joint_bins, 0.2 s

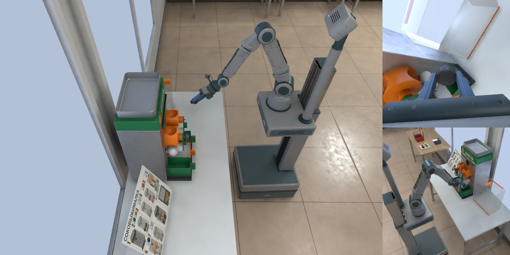R joints 17 23 20 128 11 -18 41, 613 17 316, 75 6 -66, -53 -56 -64, 40. Torso joints 598. Base. Camera 675 1311 1547, -2 -65 -76, -100 4 -1

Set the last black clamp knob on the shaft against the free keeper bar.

102 131 118 133 138 100 108 0 128 128 128 128
